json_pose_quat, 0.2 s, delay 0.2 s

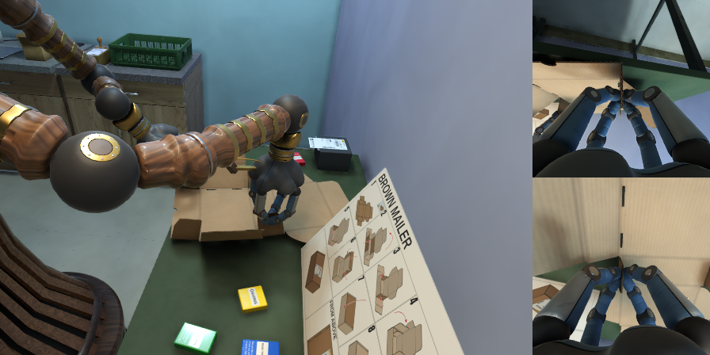R 767 -110 868, -10 -2 -100, 66 75 -8, 4, tips 0 -11 178, 12 2 178, 0 13 178, -12 0 177. L 562 106 866, 63 4 -78, -59 68 -44, 4, tips 0 12 178, 12 0 178, 1 -11 177, -12 1 177. Base. Camera 631 -798 1453, 15 82 -55, 99 -13 6
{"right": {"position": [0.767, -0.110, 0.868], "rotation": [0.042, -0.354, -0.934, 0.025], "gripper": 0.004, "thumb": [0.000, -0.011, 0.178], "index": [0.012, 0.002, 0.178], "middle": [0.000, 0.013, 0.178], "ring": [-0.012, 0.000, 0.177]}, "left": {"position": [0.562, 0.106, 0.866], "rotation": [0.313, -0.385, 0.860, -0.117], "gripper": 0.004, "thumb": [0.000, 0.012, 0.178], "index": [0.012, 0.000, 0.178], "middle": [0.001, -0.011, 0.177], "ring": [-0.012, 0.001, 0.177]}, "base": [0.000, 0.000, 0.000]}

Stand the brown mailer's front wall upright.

{"right": {"position": [0.746, -0.111, 0.871], "rotation": [-0.088, -0.354, -0.930, -0.035], "gripper": 0.000, "thumb": [0.000, -0.004, 0.173], "index": [0.001, -0.003, 0.171], "middle": [-0.001, 0.001, 0.171], "ring": [-0.001, 0.003, 0.170]}, "left": {"position": [0.582, 0.107, 0.870], "rotation": [0.178, -0.405, 0.894, -0.067], "gripper": 0.000, "thumb": [0.000, 0.001, 0.171], "index": [-0.005, 0.003, 0.167], "middle": [-0.001, 0.005, 0.167], "ring": [0.002, -0.003, 0.169]}}
